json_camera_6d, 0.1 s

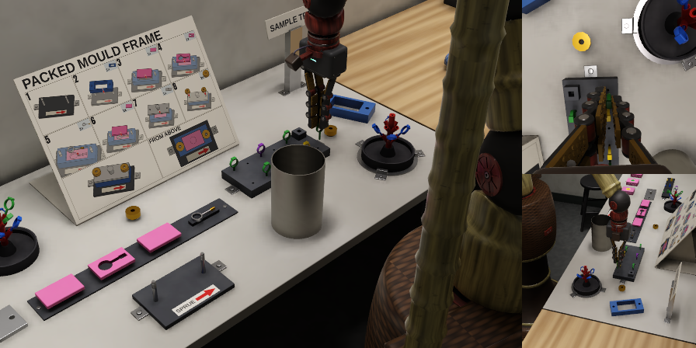R 127 -117 1592, 2 80 60, 68 43 -60, 7. Camera 1739, -1 -81 -59
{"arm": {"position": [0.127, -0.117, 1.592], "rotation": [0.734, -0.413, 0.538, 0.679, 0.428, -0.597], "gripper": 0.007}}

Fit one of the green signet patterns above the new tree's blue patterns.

{"arm": {"position": [0.133, -0.128, 1.580], "rotation": [0.671, -0.472, 0.572, 0.739, 0.364, -0.567], "gripper": 0.000}}
